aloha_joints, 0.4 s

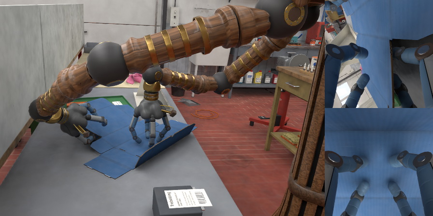R joints 15 40 -76 99 40 -106 29, 547 94 21, 0 0 -100, 75 66 0, 63, tips 0 -41 179, 41 -1 179, 0 41 179, -40 -2 179. L joints 42 74 -118 56 -18 65 92, 758 193 62, -5 -88 -48, -41 46 -79, 65, tips 0 42 179, 41 0 179, 0 -42 179, -43 2 179. Torso joints 380. Base. Camera -51 1076 558, 46 -83 -33, -86 -50 6
[0.740, 1.292, -2.052, 0.969, -0.313, 1.133, 1.606, 0.33, 0.000, 0.042, 0.179, 0.041, 0.000, 0.179, 0.000, -0.042, 0.179, -0.043, 0.002, 0.179, 0.266, 0.704, -1.328, 1.728, 0.705, -1.842, 0.499, 0.32, 0.000, -0.041, 0.179, 0.041, -0.001, 0.179, 0.000, 0.041, 0.179, -0.040, -0.002, 0.179, 0.380, 0.000, 0.000, 0.000]

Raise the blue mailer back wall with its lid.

[0.849, 1.250, -1.991, 1.104, -0.352, 1.136, 1.362, 0.33, 0.000, 0.041, 0.179, 0.041, 0.000, 0.179, 0.000, -0.042, 0.179, -0.041, -0.001, 0.179, 0.271, 0.695, -1.339, 1.721, 0.698, -1.830, 0.495, 0.35, 0.000, -0.046, 0.181, 0.046, -0.002, 0.181, 0.001, 0.043, 0.180, -0.042, -0.001, 0.180, 0.380, 0.000, 0.000, 0.000]
